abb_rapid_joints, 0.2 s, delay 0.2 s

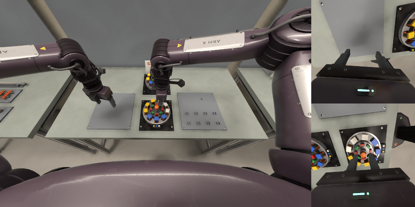R joints 109 14 -112 96 -72 17 81, 466 -25 139, 0 0 -100, -100 1 0, 34. L joints 121 54 -126 112 -74 12 -50, 448 266 143, 1 0 -100, -25 -97 0, 80. Torso joints 778. Base. Head 0 55. Camera 128 3 610, 56 0 -83, 0 -100 0
T_ROB_R: MoveAbsJ [109.4,14.4,-111.7,96.0,-71.5,16.6,81.5], vmax, fine, tool0;
T_ROB_R: g_MoveTo 33.8;
T_ROB_L: MoveAbsJ [121.4,53.7,-126.2,112.4,-73.5,12.4,-49.5], vmax, fine, tool0;
T_ROB_L: g_MoveTo 79.6;
Set_torso [778.3];
Set_base [0.0,0.0,0.0];
Set_head [0.0,55.4];

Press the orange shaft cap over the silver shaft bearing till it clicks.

T_ROB_R: MoveAbsJ [117.2,26.7,-116.9,104.4,-70.7,19.8,76.0], vmax, fine, tool0;
T_ROB_R: g_MoveTo 71.7;
T_ROB_L: MoveAbsJ [121.4,53.7,-126.2,112.4,-73.6,12.5,-49.6], vmax, fine, tool0;
Set_head [0.1,55.4];
